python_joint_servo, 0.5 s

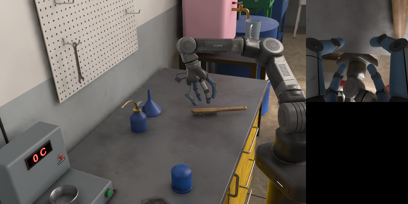R joints 108 60 99 92 139 -110 -6, 270 -296 1008, -17 34 -92, -98 -1 18, 71, tips 0 -44 146, 44 0 146, 0 44 146, -44 0 147. Camera 842 826 1694, -25 -84 -48, -94 32 -7
arm.servo_j([1.889, 1.055, 1.730, 1.613, 2.421, -1.921, -0.104])
arm.gripper.move(0.071)
arm.move_thumb(0.000, -0.044, 0.146)
arm.move_index(0.044, 0.000, 0.146)
arm.move_middle(0.000, 0.044, 0.146)
arm.move_ring(-0.044, 0.000, 0.147)

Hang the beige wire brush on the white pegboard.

arm.servo_j([1.957, 0.929, 1.511, 1.672, 2.220, -1.811, -0.749])
arm.gripper.move(0.072)
arm.move_ring(-0.044, 0.000, 0.146)
